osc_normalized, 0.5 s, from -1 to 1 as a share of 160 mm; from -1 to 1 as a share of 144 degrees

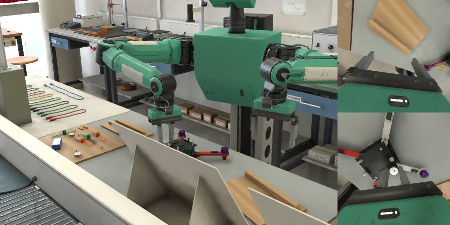R 557 -22 78, 0 0 -100, 83 -55 0, 30. L 564 384 171, 0 0 -100, -3 -100 0, 110. Base. Camera 1688 825 680, -76 -56 -33, -58 81 -4

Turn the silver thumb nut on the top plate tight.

[-0.004, -0.001, 0.000, -0.001, 0.001, -0.298, 0.66, 0.000, 0.000, 0.000, 0.000, 0.000, 0.000, -1.00, 0.000, 0.000, 0.000]
